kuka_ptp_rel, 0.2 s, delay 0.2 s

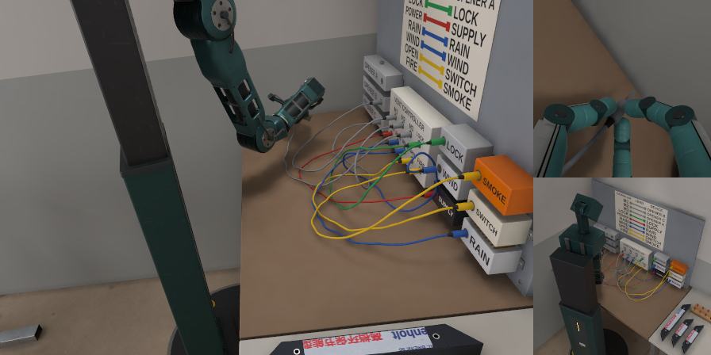R joints -30 12 94 48 -96 15, 412 376 54, 35 79 -51, 89 -12 43, 13, tips 0 -16 152, 10 6 150, -14 8 153. Torso joints 677. Base. Camera -55 -872 605, 21 83 -52, 94 -31 -11

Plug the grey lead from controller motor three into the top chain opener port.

PTP_REL {A1 0.73, A2 -2.04, A3 6.74, A4 -2.18, A5 1.55, A6 7.65}
GRIP(0.0)
